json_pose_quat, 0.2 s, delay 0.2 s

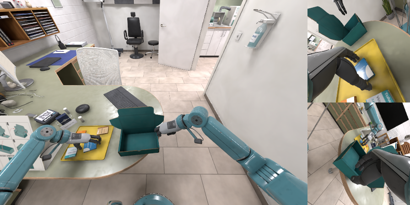R 426 -53 869, 24 8 -97, -7 100 7, 30, tips 15 24 124, 21 69 126, 4 69 125. L 402 382 772, 8 3 -100, -36 93 0, 88, tips 15 5 125, 21 -98 126, 4 -98 125. Base. Camera 147 1 1376, 72 1 -70, 1 -100 0
{"right": {"position": [0.426, -0.053, 0.869], "rotation": [0.122, -0.029, 0.991, 0.039], "gripper": 0.030, "thumb": [0.015, 0.024, 0.124], "index": [0.021, 0.069, 0.126], "middle": [0.004, 0.069, 0.125]}, "left": {"position": [0.402, 0.382, 0.772], "rotation": [0.042, -0.181, 0.983, 0.006], "gripper": 0.088, "thumb": [0.015, 0.005, 0.125], "index": [0.021, -0.098, 0.126], "middle": [0.004, -0.098, 0.125]}, "base": [0.000, 0.000, 0.000]}

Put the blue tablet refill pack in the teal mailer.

{"right": {"thumb": [0.015, 0.024, 0.125]}, "left": {"position": [0.402, 0.382, 0.769], "rotation": [0.043, -0.181, 0.983, 0.006], "gripper": 0.081, "thumb": [0.015, 0.001, 0.125], "index": [0.021, -0.094, 0.126], "middle": [0.004, -0.094, 0.125]}}
